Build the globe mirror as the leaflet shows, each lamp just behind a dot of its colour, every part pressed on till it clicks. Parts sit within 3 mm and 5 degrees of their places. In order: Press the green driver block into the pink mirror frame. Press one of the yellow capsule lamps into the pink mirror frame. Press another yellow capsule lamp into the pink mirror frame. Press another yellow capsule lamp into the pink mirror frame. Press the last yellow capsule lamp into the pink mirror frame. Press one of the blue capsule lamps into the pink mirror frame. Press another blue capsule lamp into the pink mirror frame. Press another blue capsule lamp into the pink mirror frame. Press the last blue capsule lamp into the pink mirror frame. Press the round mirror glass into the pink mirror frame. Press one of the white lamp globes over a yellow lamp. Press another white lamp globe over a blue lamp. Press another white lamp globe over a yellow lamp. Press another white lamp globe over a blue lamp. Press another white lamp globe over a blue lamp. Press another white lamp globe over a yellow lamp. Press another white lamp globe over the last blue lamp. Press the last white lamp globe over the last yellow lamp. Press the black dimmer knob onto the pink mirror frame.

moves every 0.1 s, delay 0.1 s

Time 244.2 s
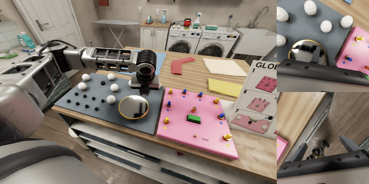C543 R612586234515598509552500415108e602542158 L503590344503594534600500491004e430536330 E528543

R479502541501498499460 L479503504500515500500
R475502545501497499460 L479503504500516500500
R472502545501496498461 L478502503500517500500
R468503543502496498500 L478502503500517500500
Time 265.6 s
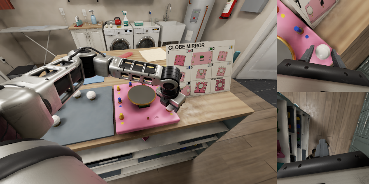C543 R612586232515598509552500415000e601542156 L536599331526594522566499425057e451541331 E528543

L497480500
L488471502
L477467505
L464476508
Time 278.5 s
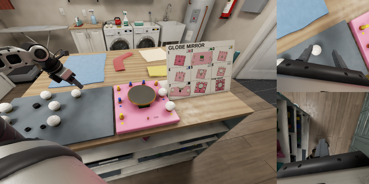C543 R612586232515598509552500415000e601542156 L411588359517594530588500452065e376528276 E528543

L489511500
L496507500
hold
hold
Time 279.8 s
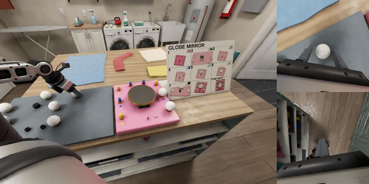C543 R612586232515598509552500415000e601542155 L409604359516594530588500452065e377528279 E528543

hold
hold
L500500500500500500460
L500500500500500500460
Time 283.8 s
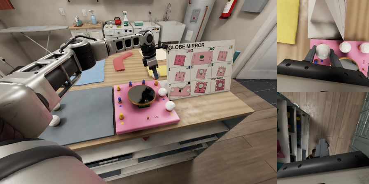C543 R612586232515598509552500415000e601542155 L526588379534594501503500400044e451535332 E528543

L503507501
hold
hold
hold
L500505500
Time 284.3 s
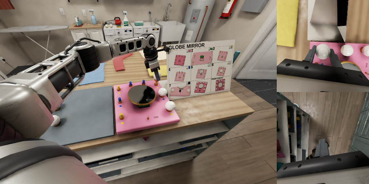C543 R612586232515598509552500415000e601542156 L527590379535594501503500400044e452536332 E528543

L500511500
L500512500
L500511499
L500510499e501501500
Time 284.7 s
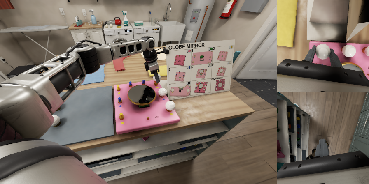C543 R612586232515598509552500415000e601542155 L526594379535594501503500400044e452539332 E528543

L500508500
L500504501
L500503500
L500502500
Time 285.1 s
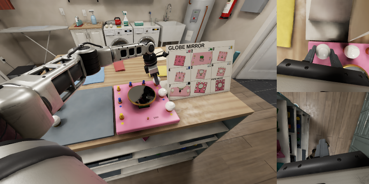C543 R612587232515598509552500415000e601542155 L526597379535594501503500400044e453539332 E528543

L500503500
hold
hold
hold
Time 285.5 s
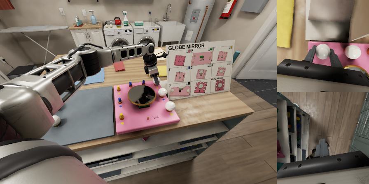C543 R612587232515598509552500415000e601542155 L526598379535594501503500400044e453540332 E528543

L500504500
L500508500
L500509500
L499510500
L499512500
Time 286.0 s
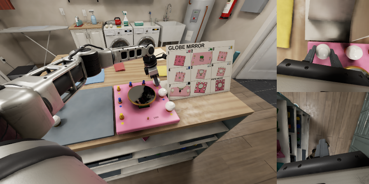C543 R612587232515598509552500415000e601542156 L527600379535594502503500400044e453541332 E528543

L499514500
hold
hold
hold
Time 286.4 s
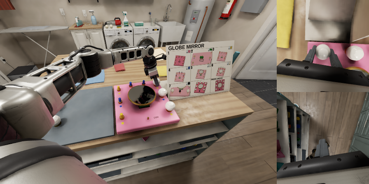C543 R612587232515598510552500415000e601542156 L527600380536593502503501400042e453541332 E528543

L499506500
L499501499
L499500499
L499499500499500501514
hold
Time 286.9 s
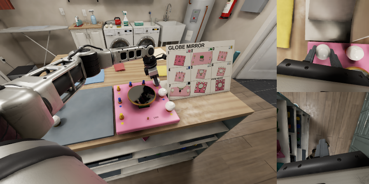C543 R612587232515598509552500415000e601542155 L527600379535594502503501400045e452541331 E528543

hold
hold
L500498499
L500490499
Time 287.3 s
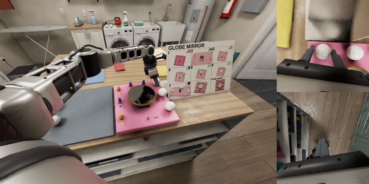C543 R612586232515598509552500415000e601542155 L526600379535594502503501400056e453541331 E528543

L497480498
L486473492
L472472486
L461482480e450489496
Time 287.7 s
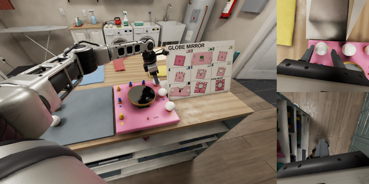C543 R612587232515598509552500415000e601542155 L522591376535594502503501400056e443536332 E528543

L455494476499500500508e446493491
L452500473e446498486
L452501473e447498481
L452501473
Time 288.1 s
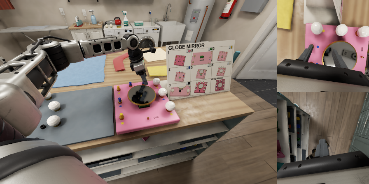C543 R612586232515598509552500415000e601542155 L505587367535594502504501400064e425534328 E528543

L452501473
L452501474
L452501474
L452501473
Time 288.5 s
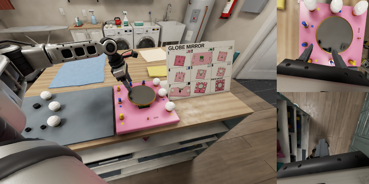C543 R612587232515598509552500415000e601542155 L484587356535594502504501400064e403534317 E528543

L452501473
L451501473
L452501474
L452500474e473494452
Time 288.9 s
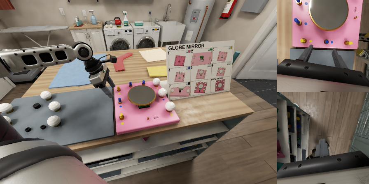C543 R612587232515598509552500415000e601542155 L462588345535594502504501400064e386531299 E528543

L452500474e478496450
L453500474
L453501474
L452501473
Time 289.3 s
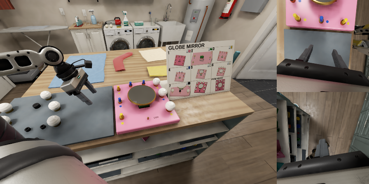C543 R612586232515598509552500415000e601542155 L441587333535594502503501400064e376528277 E528543

L453500474
L453500474e500498455
L453501475e502502457
L459503478
